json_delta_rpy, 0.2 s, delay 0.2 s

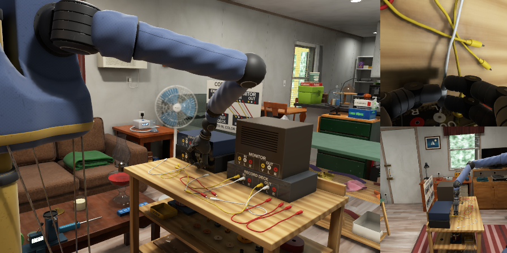R 827 -104 833, 11 40 -91, 15 90 42, 2, tips 0 -14 159, 15 9 161, -15 11 161. Base. Camera -413 -1041 1319, 77 61 -18, 62 -78 3

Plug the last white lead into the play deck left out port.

{"arm": {"position": {"x": 4.6, "y": -1.5, "z": 0.1}, "grip": 0.00}}
